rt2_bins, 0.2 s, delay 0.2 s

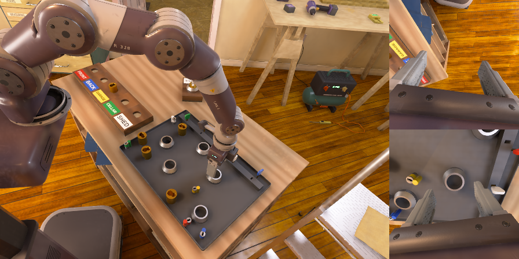R 48 -639 889, 1 1 -100, 76 -65 0, 70. L 345 58 1101, 0 0 -100, 0 100 0, 94. Base. Camera -358 -466 1555, 64 -13 -76, -11 -99 7

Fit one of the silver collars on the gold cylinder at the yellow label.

0 128 128 128 128 128 128 64 128 128 128 128 128 128 0 128 128 128
